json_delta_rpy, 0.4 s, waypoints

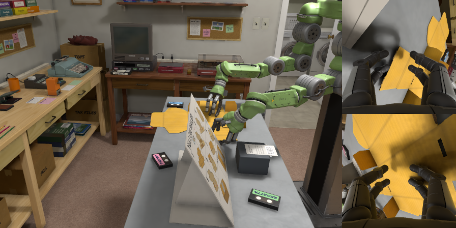R 646 30 915, 33 50 -80, -44 -67 -60, 45, tips 18 -30 146, 18 31 146, -18 30 147, -18 -30 146. L 668 307 922, 42 -45 -79, 35 -72 60, 45, tips 18 31 146, 18 -30 147, -18 -30 146, -18 31 146. Base. Camera 961 1432 1522, -6 -91 -40, -100 6 1

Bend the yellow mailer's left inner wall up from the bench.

{"right": {"position": {"x": -0.9, "y": -1.2, "z": -20.1}, "rotation": {"roll": 0.1, "pitch": -0.1, "yaw": -0.1}, "thumb": {"thumb_x": 0.0, "thumb_y": 0.3, "thumb_z": -0.3}, "index": {"index_x": 0.0, "index_y": 0.1, "index_z": -0.1}, "middle": {"middle_x": 0.0, "middle_y": 0.2, "middle_z": -0.7}, "ring": {"ring_x": 0.0, "ring_y": -0.2, "ring_z": 0.0}}, "left": {"position": {"x": -1.3, "y": -12.9, "z": 4.8}, "rotation": {"roll": -0.2, "pitch": 0.2, "yaw": 0.0}, "thumb": {"thumb_x": 0.0, "thumb_y": -0.3, "thumb_z": -0.2}, "index": {"index_x": 0.0, "index_y": -0.6, "index_z": 0.0}, "middle": {"middle_x": 0.0, "middle_y": 0.4, "middle_z": -0.3}, "ring": {"ring_x": 0.0, "ring_y": 0.2, "ring_z": 0.0}}, "base": {"forward": 0.0, "left": 0.1, "turn_left": 0.0}}
